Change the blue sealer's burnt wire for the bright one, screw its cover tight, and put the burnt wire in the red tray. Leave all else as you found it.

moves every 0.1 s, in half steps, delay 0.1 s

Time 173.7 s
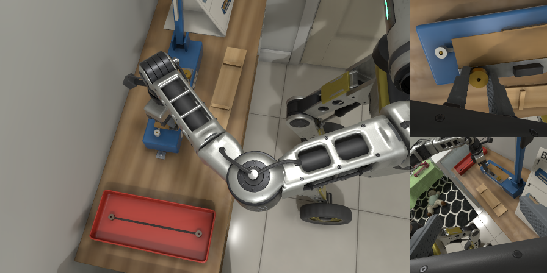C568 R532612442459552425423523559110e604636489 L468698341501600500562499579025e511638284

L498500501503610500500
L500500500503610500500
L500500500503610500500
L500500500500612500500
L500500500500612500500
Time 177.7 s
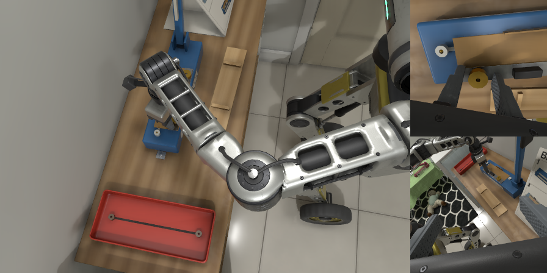C568 R532613442459552425423523559110e604636489 L468698341501600500540499592039e511637284

L500502500499390498500
L500500500499388498500
L500500500499388498500
L500500500499390498500
L500500500497390500500
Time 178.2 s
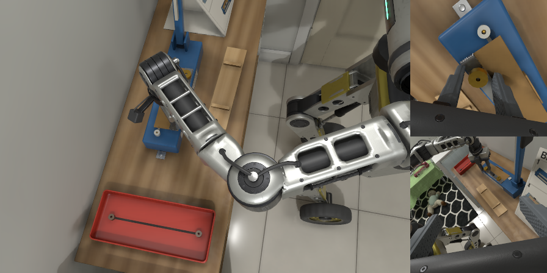C568 R532612442459552425423523559110e604636489 L468698341501600501440500580039e512639284

L500500500498390501500
L500500500500390500500
L499500498500396500500
L500500500499436498500
L501500502499478498500
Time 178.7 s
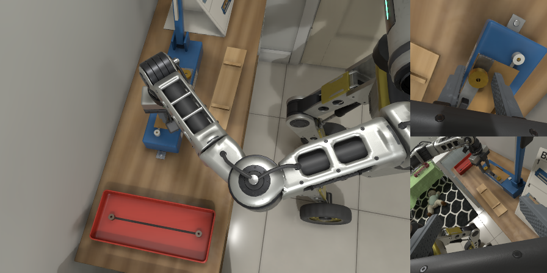C568 R532612442459552425423523559110e604636489 L468698341500600501400500490039e512641284

L500500500
hold
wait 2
L500500500500500500481
hold
hold
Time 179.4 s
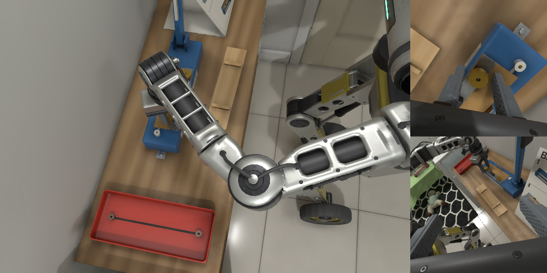C568 R532612442459552425423523559110e604636489 L468698341501600500402501481025e512641284

hold
L500500500500526500500
L500500500501570502494
L500500500503600500500
L500500500501608502500
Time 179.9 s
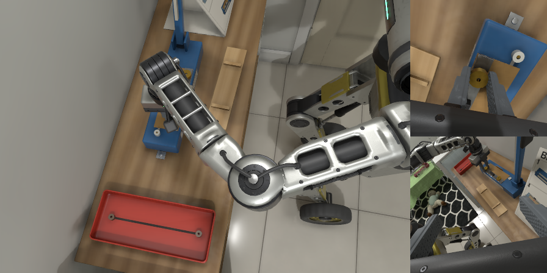C568 R532612442459552425423523559110e604636489 L468698341501600501403501525023e512641284

L500500500501610502500
L500500500501610502500
L500500500501610502500
L500500500501612502500
L500502500503612500500
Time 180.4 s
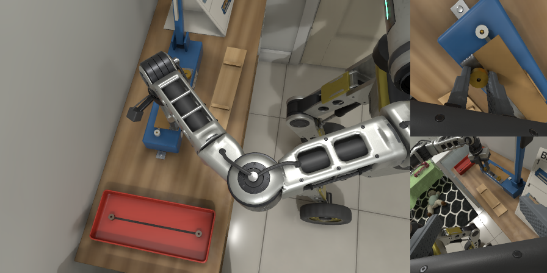C568 R532612442459552425423523559110e604636489 L468698341501600500463500593023e512639284

L498502501503610500500
L498502501503610500500
L498502501503610500500
L498502501503610500500
L498502501503612500500
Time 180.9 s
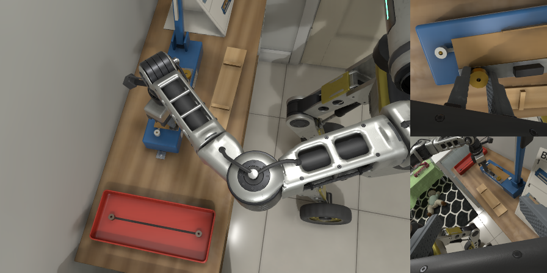C568 R532612442459552425423523559110e604636489 L468698341501600500562499579023e511638284

L498502501503612500500
L498502501503610500500
L498502501503610500500
L498502501503612500500
L500502500503612500500
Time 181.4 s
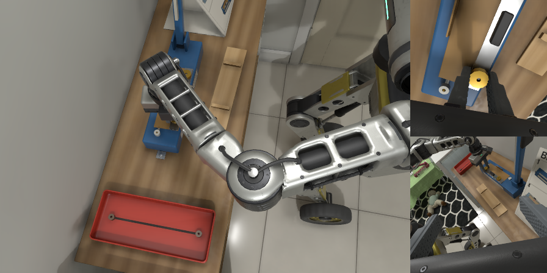C568 R532612442459552425423523559110e604636489 L468698341501600500599499486023e511637284

L501502502503610500500
L501502502501610502500
L501502502501610502500
L501502502503612500500
L500502500502612499500
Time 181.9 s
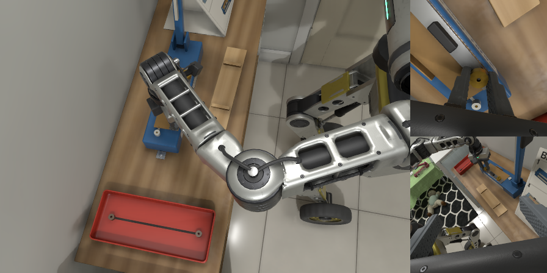C568 R532612442459552425423523559110e604636489 L468698341501600500537500407023e511636284

L500502500500610500500
L500502500501610502500
L500502500503586500500
L500502500500542500500
hold
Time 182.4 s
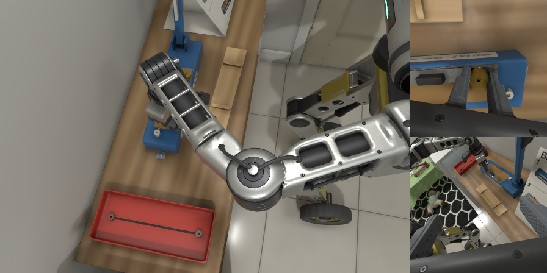C568 R532612442459552425423523559110e604636489 L468698341501600500450501413023e511635284

hold
L500502500500500500515
hold
L500502500500498500500
hold
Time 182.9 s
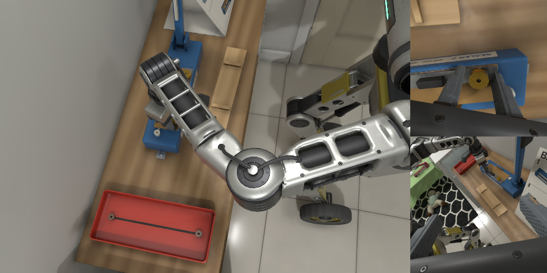C568 R532613442459552425423523559110e604636489 L468698341501600500448501415038e511635284

L500498500500492500500
L500498500500454500500
L500498500500412500500
L500500500499392498500
L500500500499390498500e500496500
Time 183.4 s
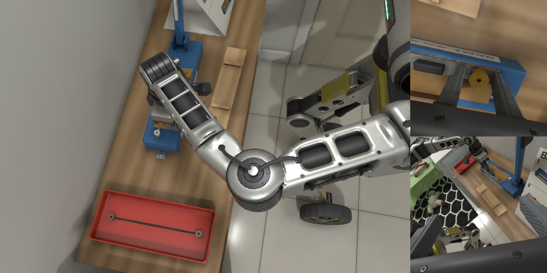C568 R532612442459552425423523559110e604636489 L468698341501600501491501400038e511635284

L500500500500390500500
L500500500500388500500
L500500500499388498500
L500500500499390498500
L500500500500390500500
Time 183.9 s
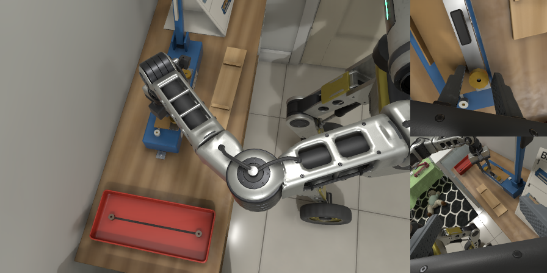C568 R532612442459552425423523559110e604636489 L468698341501600501582499442038e511636284

L500500500500390500500
L500500500499390498500
L500500500499390498500
L500500500497390500500
L500500500497388500500
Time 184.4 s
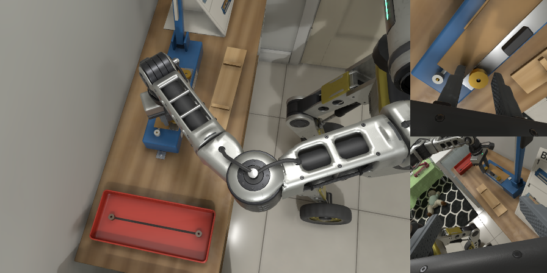C568 R532612442459552425423523559110e604636489 L468698341501600501591499542038e511637284

L500500500500388500500
L500500500500390500500
L500500500499390498500
L500500500499390498500
L500500500500390500500
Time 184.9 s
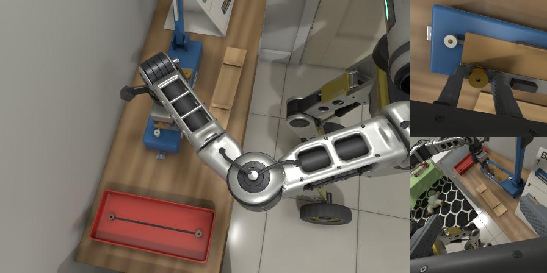C568 R532612442459552425423523559110e604636489 L468698341501600501509499600038e511638284

L500500500498390501500
L500500500497388500500
L500500500499388498500
L500500500499390498500
L500500500500398500500e500500500
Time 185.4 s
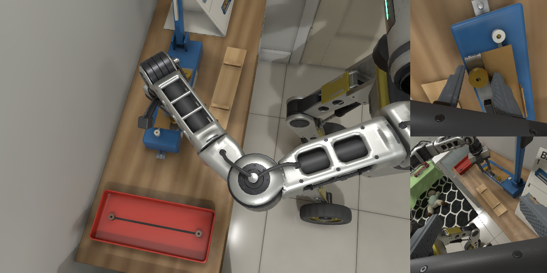C568 R532612442459552425423523559110e604636489 L468698341501600500418500558038e512640284

L500500500500436500500
hold
L500500500500496500500
L500500500500500500500
L500500500500502500481
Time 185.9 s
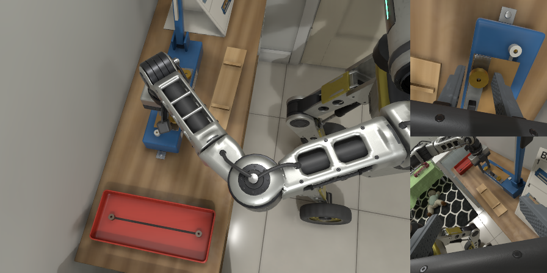C568 R532613442459552425423523559110e604636489 L468698341501600501402501522038e512640284

hold
L500500500500500500500
hold
L500500500500508500493
L500500500500546500504
L500500500500588500500
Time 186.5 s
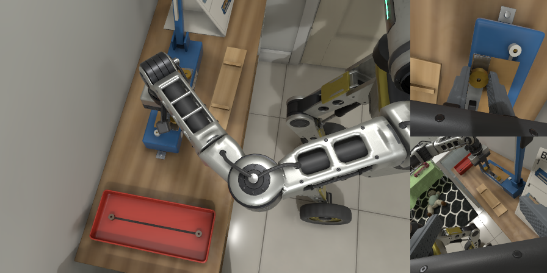C568 R532613442459552425423523559110e604636489 L468698341501600501403501525025e512640284

L500500500501606502500
L500500500501610502500
L500500500501610502500
L500500500501610502500
L500500500503612500500
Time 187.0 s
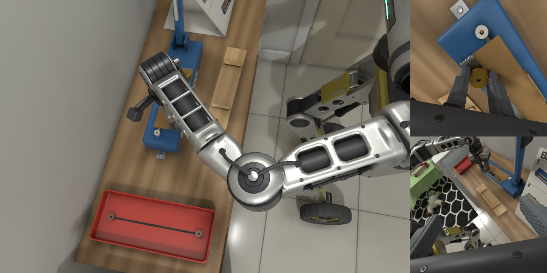C568 R532612442459552425423523559110e604636489 L468698341501600500463500593025e511639284

L500500500503612500500
L500500500503610500500
L500500500501610502500
L500500500501610502500
L500500500500612500500
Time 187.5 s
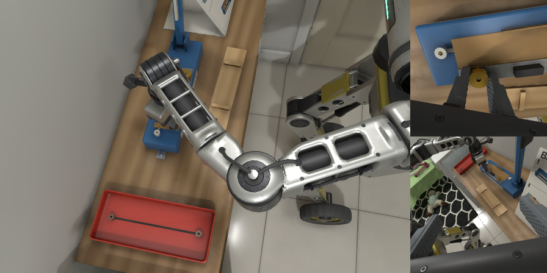C568 R532612442459552425423523559110e604636489 L468698341501600500562499578025e511637284

L500500500500612500500
L500500500502610499500
L500500500503610500500
L500500500503610500500
L500500500500610500500
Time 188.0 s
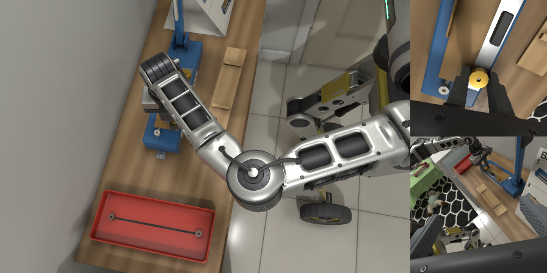C568 R532612442459552425423523559110e604636489 L468698341501600501599499486025e511636284

L500500500500612500500
L500500500501612502500
L500500500501610502500
L500500500501610502500
L500500500501612502500
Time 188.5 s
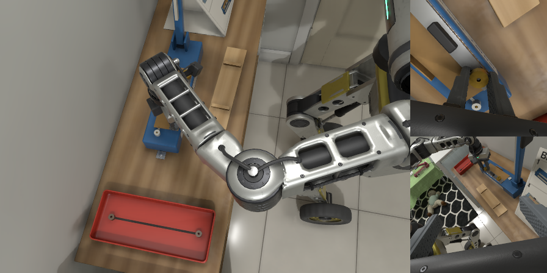C568 R532612442459552425423523559110e604636489 L468698341501600500537500407025e511635284

L500500500501612502500
L500500500502602499500
L500500500502564499500
hold
hold
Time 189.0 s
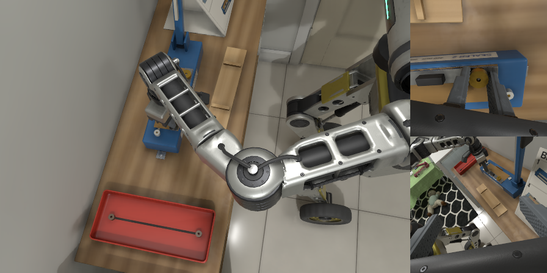C568 R532612442459552425423523559110e604636489 L468698341501600500450501413025e511635284

L500500500500500500500
L500500500500500500514
L500500500500500500513
hold
hold
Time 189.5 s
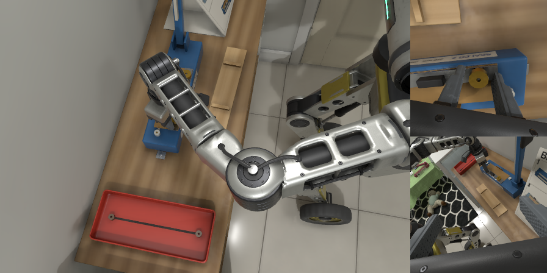C568 R532612442459552425423523559110e604636489 L468698341501600500449501414038e511635284

L500500500500492500500
L500500500500454500500
L500500500500414500500
L500500500500396500500
L500500500499392498500
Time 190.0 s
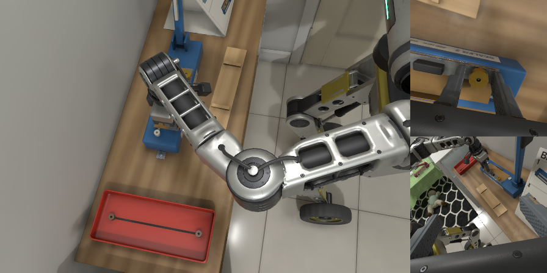C568 R532612442459552425423523559110e604636489 L468698341501600501490501401038e511635284

L500500500499390498500
L500500500500390500500
L500500500500390500500e500498497
L500500500499390498500
L500500500499392498500
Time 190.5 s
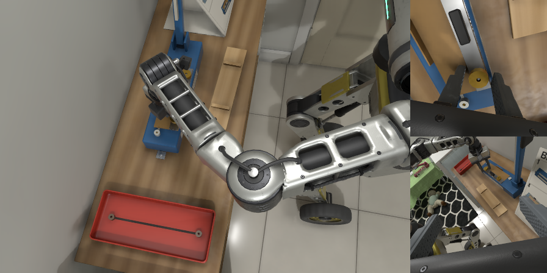C568 R532612442459552425423523559110e604636489 L468698341501600501581500441038e511636284

L500500500499392498500
L500500500498390501500
L501500502498390501500
L500500500499392498500
L499500498499392498500
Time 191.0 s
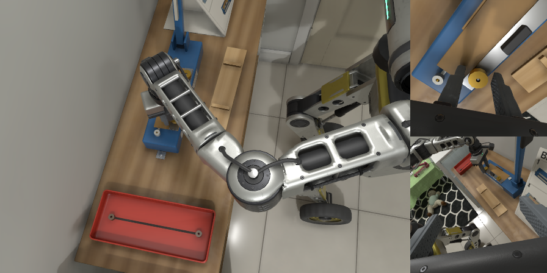C568 R532612442459552425423523559110e604636489 L468698341501600500592499539038e511637284

L500500500500390500500
L501500502500390500500
L500500500499392498500
L500500500499392498500
L500500500500390500500
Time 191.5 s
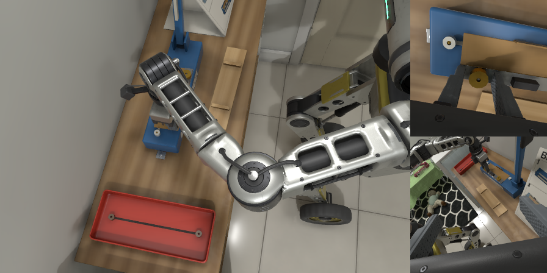C568 R532612442459552425423523559110e604636489 L468698341501600501514499599038e511638284

L500500500498390501500
L500500500499390498500
L501500502499392498500e500498500
L500500500499392498500
L500498500499390498500
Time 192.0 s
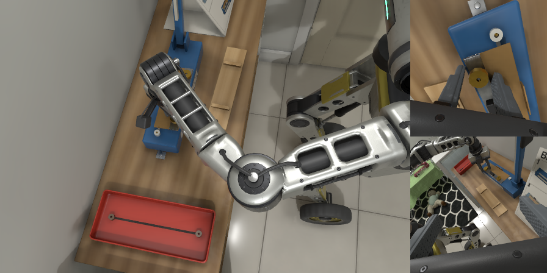C568 R532613442459552425423523559110e604636489 L468698341501600501422500563038e512640284

L500500500499390498500
L500500500500398500500
L500500500500438500500
L499500498500478500500
hold
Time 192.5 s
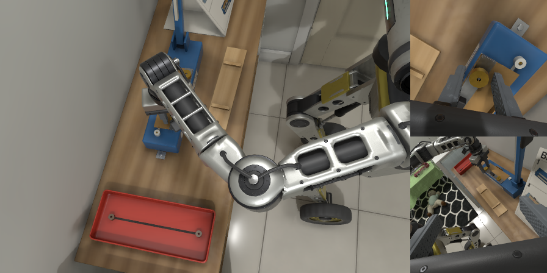C568 R532612442459552425423523559110e604636489 L468698341501600501401501488038e512641284

hold
L500500500500500500478
hold
hold
hold
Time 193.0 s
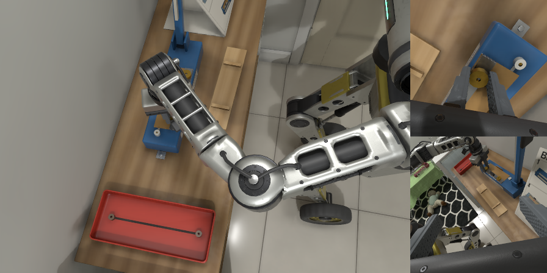C568 R532612442459552425423523559110e604636489 L468698341501600501401501487024e512641284

L500500500500508500500
L500500500500548500500
L500500500500588500500
L500500500501604502500
L500500500501608502500
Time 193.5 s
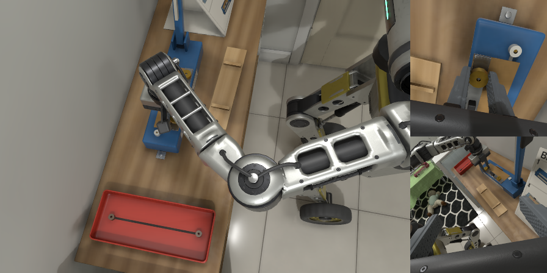C568 R532612442459552425423523559110e604636489 L468698341501600501409501541024e512640284

L500500500501610502500
L500500500500610500490
L500500500501608502500
L500500500501608502500
L500500500501610502500
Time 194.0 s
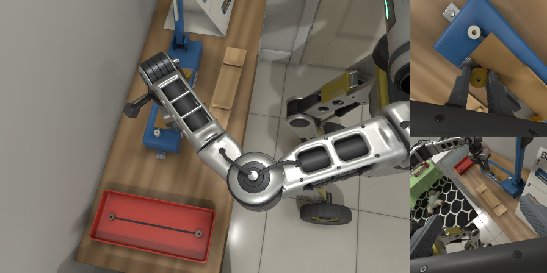C568 R532612442459552425423523559110e604636489 L468698341501600500478500597023e511639284

L500500500503610500500
L500500500503610500500
L500500500503610500500
L500500500503608500500
L500500500503608500500
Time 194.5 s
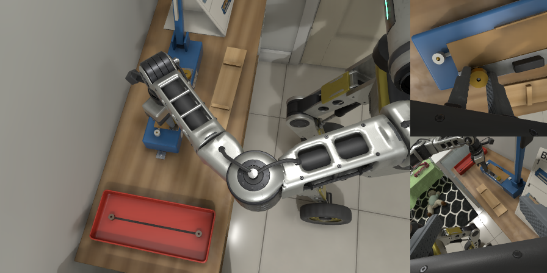C568 R532612442459552425423523559110e604636489 L468698341501600500573499569023e511637284

L500500500503610500500
L500500500503610500500
L500500500503608500500
L500500500500608500500
L500500500500610500500
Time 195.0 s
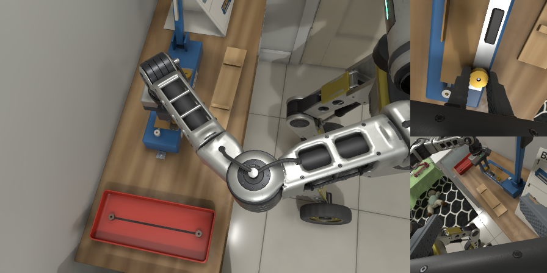C568 R532612442459552425423523559110e604636489 L468698341501600501596500473023e511636284

L500500500501610502500
L500500500503610500500
L500500500503610500500
L500500500501610502500
L500500500501602502500
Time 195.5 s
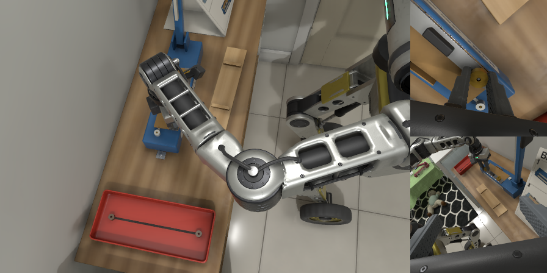C568 R532612442459552425423523559110e604636489 L468698341501600501526500404023e511636284

L500500500500564500500
L500500500500524500500
hold
hold
L500500500500504500537
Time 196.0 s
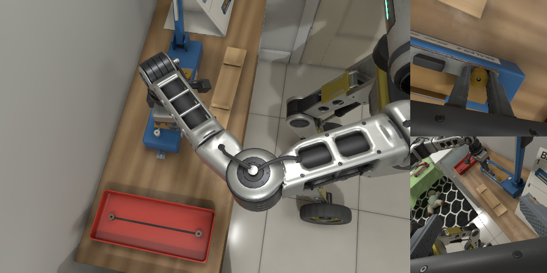C568 R532612442459552425423523559110e604636489 L468698341501600500490501401023e511635284

hold
hold
hold
L500486500501500502500
L500462500
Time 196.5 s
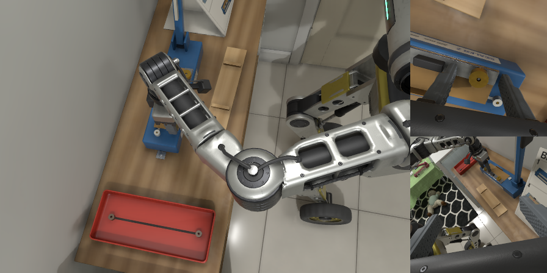C568 R532612442459552425423523559110e604636489 L468698341501600500488501401060e511635284

L510438497503500510500
L528422494507500525500
L544420489511500537500
L556432485514500545500
L559448485514500545500
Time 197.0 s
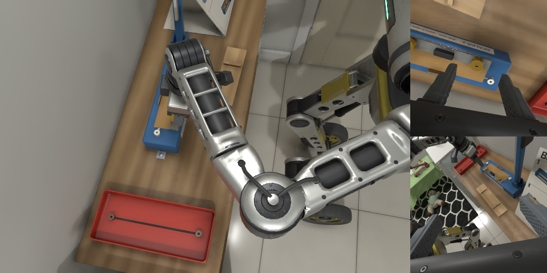C568 R532612442459552425423523559110e604636489 L475680339479597507487504401060e515628272

L550460489512500536500
L532474496509500521500e524488469
L513488497503500508500
hold
L500502500500500500500
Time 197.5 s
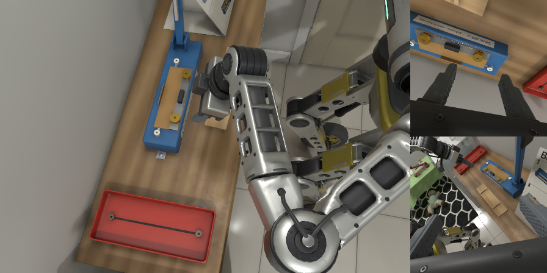C568 R532613442459552425423523559110e604636489 L484672337457589514486509401060e523625259

hold
hold
hold
hold
hold
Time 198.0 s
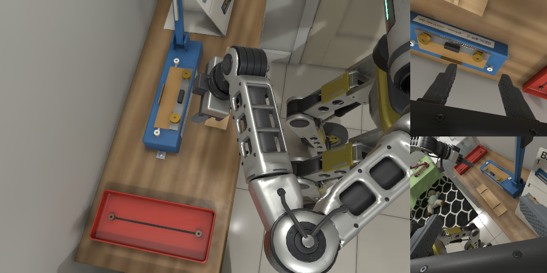C568 R532612442459552425423523559110e604636489 L484672337457589515486509401060e523625259

hold
hold
hold
hold
hold
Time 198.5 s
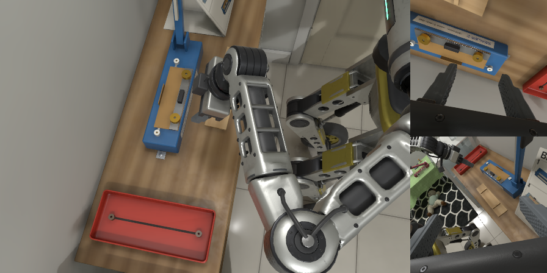C568 R532612442459552425423523559110e604636489 L484672337457589515486509401060e523625259

done
